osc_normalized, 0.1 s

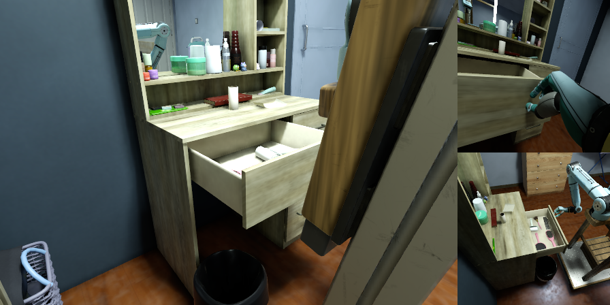R 445 -353 687, 72 11 -68, 62 -53 58, 5, tips 15 32 125, 15 61 126, 6 44 74, -10 40 66, -22 39 60. Camera 49 384 1002, 75 -55 -37, -60 -80 -4

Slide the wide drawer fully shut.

[0.076, -0.004, 0.000, 0.000, 0.000, 0.000, 0.91, 0.000, 0.000, 0.000, 0.000, 0.000, 0.000, 0.000, 0.000, 0.000, 0.000, 0.000, 0.000, 0.000, 0.000, 0.000]
